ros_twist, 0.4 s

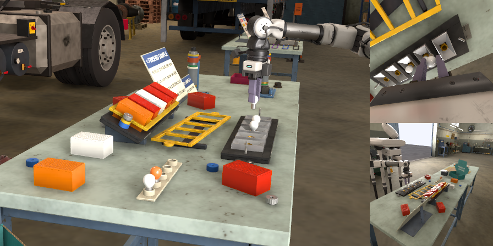R 611 -214 108, 0 0 -100, -31 -95 0, 24. Base. Camera 491 1375 427, 20 -95 -25, -97 -22 4

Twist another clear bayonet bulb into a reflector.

twist: {linear: {x: -0.036, y: -0.092, z: -0.063}, angular: {x: 0.01, y: 0.00, z: 0.10}}
gripper: {position: 0.018}
cmd_vel: {linear: {x: 0.000, y: 0.000}, angular: {z: 0.000}}
